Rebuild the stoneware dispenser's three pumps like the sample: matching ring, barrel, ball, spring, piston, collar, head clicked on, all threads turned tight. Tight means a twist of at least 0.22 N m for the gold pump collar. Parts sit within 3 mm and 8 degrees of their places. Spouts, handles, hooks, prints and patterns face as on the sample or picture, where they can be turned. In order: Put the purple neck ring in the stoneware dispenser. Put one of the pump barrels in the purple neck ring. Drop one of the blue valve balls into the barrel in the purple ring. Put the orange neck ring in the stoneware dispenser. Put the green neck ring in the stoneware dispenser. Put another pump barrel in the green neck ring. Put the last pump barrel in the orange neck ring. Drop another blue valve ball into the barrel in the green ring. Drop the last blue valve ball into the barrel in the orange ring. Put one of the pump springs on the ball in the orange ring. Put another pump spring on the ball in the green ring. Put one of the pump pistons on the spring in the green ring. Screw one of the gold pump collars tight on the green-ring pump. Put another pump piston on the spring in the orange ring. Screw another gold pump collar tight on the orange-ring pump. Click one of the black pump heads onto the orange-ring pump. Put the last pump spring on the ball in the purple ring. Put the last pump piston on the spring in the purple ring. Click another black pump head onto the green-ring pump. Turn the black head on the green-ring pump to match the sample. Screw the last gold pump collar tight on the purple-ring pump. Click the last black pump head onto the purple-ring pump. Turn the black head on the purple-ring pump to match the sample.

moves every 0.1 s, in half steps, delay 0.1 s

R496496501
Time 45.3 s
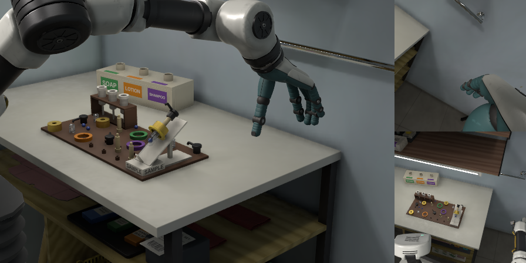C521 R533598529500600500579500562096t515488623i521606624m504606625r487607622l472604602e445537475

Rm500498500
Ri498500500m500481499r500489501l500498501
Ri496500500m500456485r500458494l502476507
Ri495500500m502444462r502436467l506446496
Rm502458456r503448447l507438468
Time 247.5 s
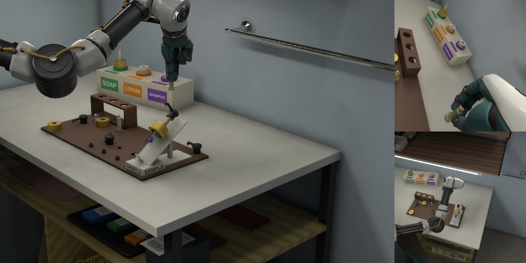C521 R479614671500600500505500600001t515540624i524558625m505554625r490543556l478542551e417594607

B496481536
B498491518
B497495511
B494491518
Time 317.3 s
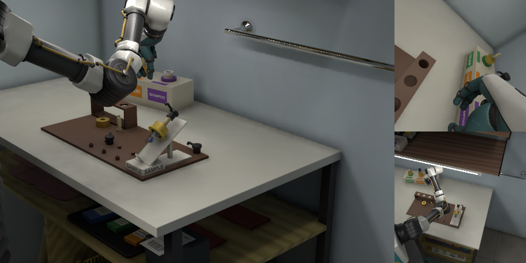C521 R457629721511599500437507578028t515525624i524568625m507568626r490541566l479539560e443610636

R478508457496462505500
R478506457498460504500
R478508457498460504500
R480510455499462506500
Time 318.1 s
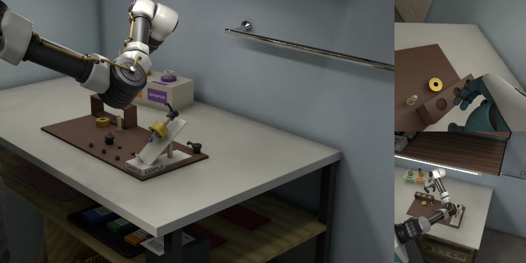C521 R448634704505600501406504534028t515525624i524568625m507568626r490541566l479539560e450607625

R475518449496462505500
R472520446496462505500
R473522443498464504500
R475522449500470503500
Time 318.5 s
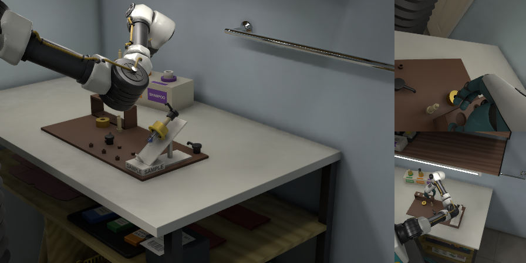C521 R444639694501600501400501508028t515525624i524568625m507568626r490541566l479539560e451607620

R481524464500482503500
R490522483
R496512495
hold
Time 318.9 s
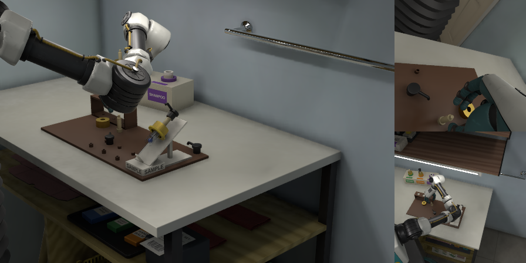C521 R441644688500600501400500497028t515525624i524568625m507568626r490541566l479539560e453606615

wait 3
R499498498
R498498501
hold
hold
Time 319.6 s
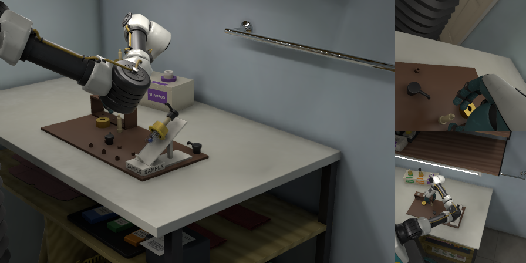C521 R441644688500600500400500498028t515525624i524568625m507568626r490541566l479539560e453607615

hold
R497504500t500505500i500495500m500494500
R497512500
R497524500i500495500m500494499
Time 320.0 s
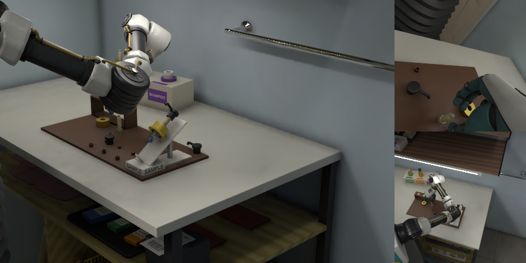C521 R441645689500600500400500498024t515527624i524566625m507565626r490541566l479539560e452607615

R499528498t500504500i500495500m500494499
R499528498t500504500i500495500m500494500
R498520497i500495500
Rt500504500i500494500m500495500
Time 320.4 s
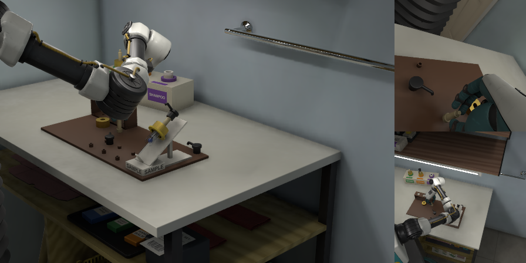C521 R441651689500600500400500498012t515532624i524560626m507558625r490541566l479539560e450610616

Rt500504500i500494500m500494500
R497496500t500504500i499494500m500494500
Rt500501499i499498499m499499499
Rt501508497i499497498m499498497r500500499l500500499
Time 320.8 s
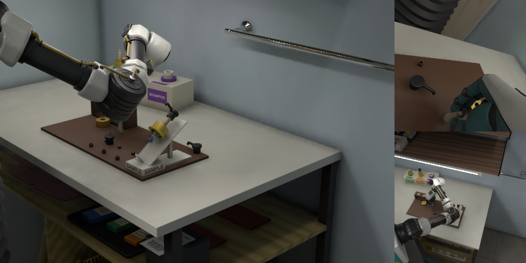C521 R441652688500600500400500498005t515534625i524555626m507553626r490541566l479539560e450611615

R499496498t501515495i499495497m499495496r500500497l500500497
R499486498t502515495i499494497
R499470498t501511497i498494498m500496498r500500497l501500497
R497446500t501509497r500500497l501501498
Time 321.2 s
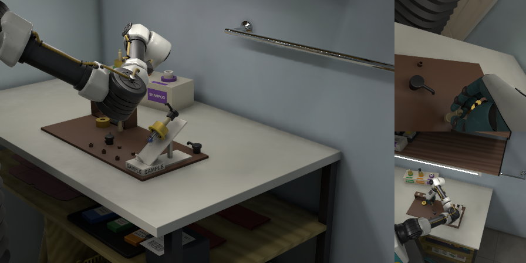C521 R441651689500600500400500498002t515537623i524555625m506553624r490541564l479539557e450611615

R497424500500502500500r500500497l501501498
R501410504500512500500r500500497l500500498
R506408511500522500500
R512424526500532500500t500509497r500500497l500500498
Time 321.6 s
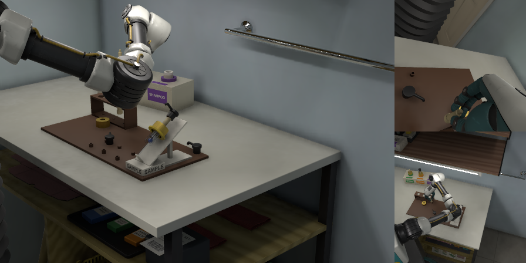C521 R441636689500600500400500503002t515537624i524556626m506553624r490541560l479540555e454604615

R518444541500538500500
R524466552500540500500
R526478555500540500500t500510497i499492497r500501498l500501498
R525486554500538500500t500511497
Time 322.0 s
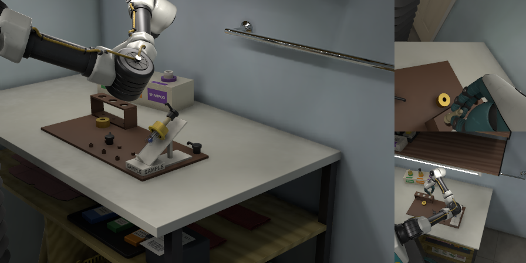C521 R445627698500600500404500527002t515537624i524556626m506553624r490541558l479540553e455600619

R524488552500538500500t500512496i498491497m500495498
R522488551500540500500t501514495r499501499l500501499
R523488548502540499500m499494498
R522488546500540497500t501515495i497490496m499493497r499501499
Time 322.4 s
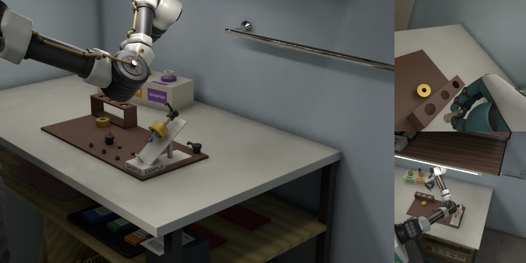C521 R450625708499600500415499552002t515537624i524555626m506553625r490542556l478542551e451603627

R522488546500538497500r500501499
R520488547502538499500
R522488546502538499500
R522488546502540499500
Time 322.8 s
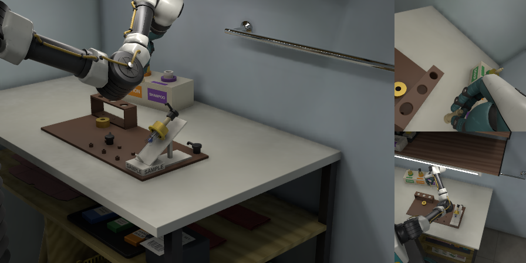C521 R455623718500600500432500573001t514537624i524555626m506552625r490543556l478542551e447605634

R520488545500540500500
R520488545500538500500
R522488546500538497500
R522488551500540497500
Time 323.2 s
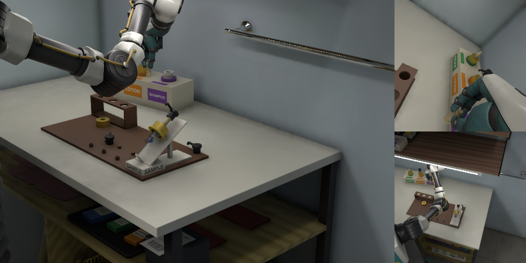C521 R460622728499600500453500589001t514537624i524555626m506552625r490543556l478542551e442606641

R522488551500540497500
R524486552502540499500
R525486554502538499500
R528486559502538499500
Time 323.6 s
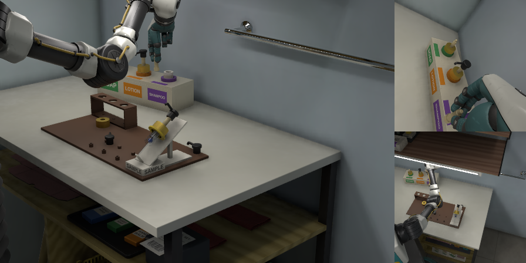C521 R465620738500600500479500598001t514537624i524555626m506552625r490543556l478542551e436604652

R530486565499538498500
R528486561499534498500
R523490555500528497500
R515502534
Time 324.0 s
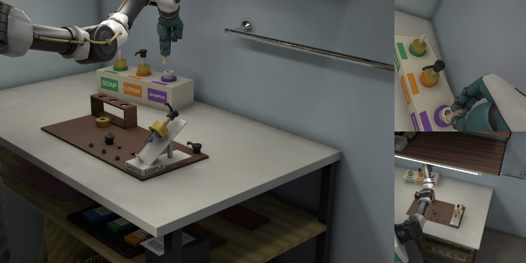C521 R471618751499600499503501600001t514537624i524555626m506552625r490543556l478542551e428593664

R507512512500506497500
R502510499
hold
R498496497502500499500
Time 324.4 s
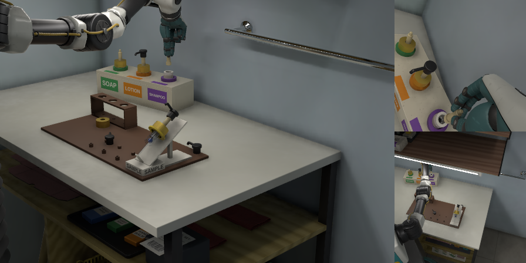C521 R473620754500600499508501600001t514537624i524555626m506552625r490543556l478542551e425586669

hold
hold
R496496495
hold
R496502495503500500500
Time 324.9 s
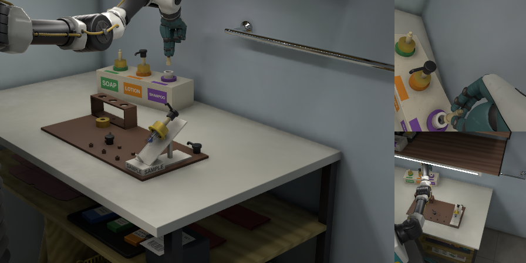C521 R473620754500600500508500600001t514537624i524555626m506552625r490543556l478542551e425587668

R498506497504500502500
R498512497505500504500
R498514497507500502500
R496516495507500502500
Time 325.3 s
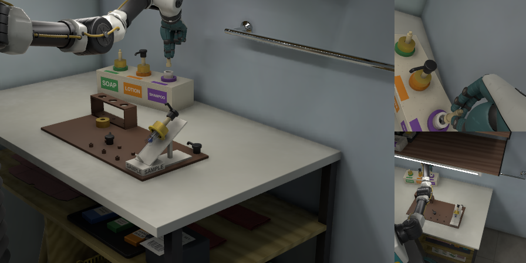C521 R473622755499600502508498600001t514537624i524555626m506552625r490543556l478542551e426589667

R496516495507500502500i498489496m500494498
R496514495
R496514495503500500500
R496514495
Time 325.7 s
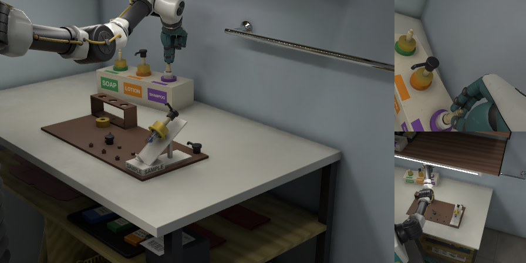C521 R473626754497600506508495600001t514537624i524554626m506552625r490543556l478542551e427594665

R496518495
R496518495
R496518495
hold
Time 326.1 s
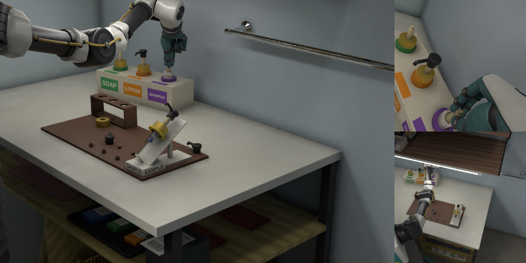C521 R473629754498600507508494599001t514537624i524554626m506552625r490543556l478542551e427595664

R496508495498500501500
R498504497
R498498497
hold
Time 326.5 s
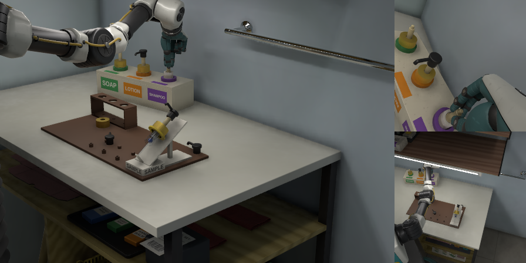C521 R473629754497600507508493599001t514537624i524554626m506552625r490543556l478542551e427595664

hold
hold
hold
hold
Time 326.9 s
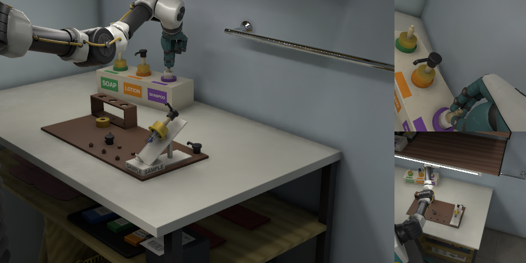C521 R473629754497600506508494599001t514537624i524554626m506552625r490543556l478542551e427595664

R498498497t501510497i498493497m500496498
R498496497t500502499i499498499m500499499
Rt500498500i500502500m500502500
R495496496t500497500i500504500m500504500
